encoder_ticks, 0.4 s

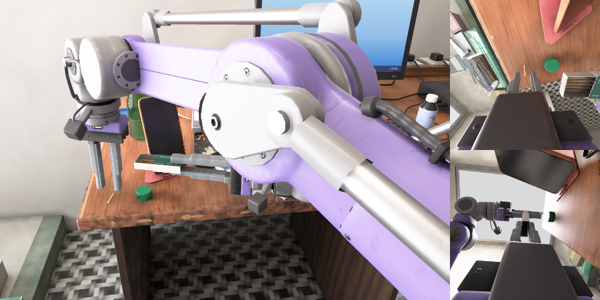R joints -32 73 127 94 41 -10, 580 411 85, 30 95 0, 0 0 -100, 14. L joints 29 69 92 2 81 -42, 607 543 38, 1 4 -100, -23 -97 -4, 21. Torso joints 288. Camera 7 416 437, 86 -14 -49, -15 -99 1
1684,2875,3497,3113,2513,1933,14,2377,2832,3095,2073,2975,1567,21,288

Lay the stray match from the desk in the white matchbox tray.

1684,2875,3497,3113,2513,1933,12,2376,2851,3122,2067,2973,1580,15,288
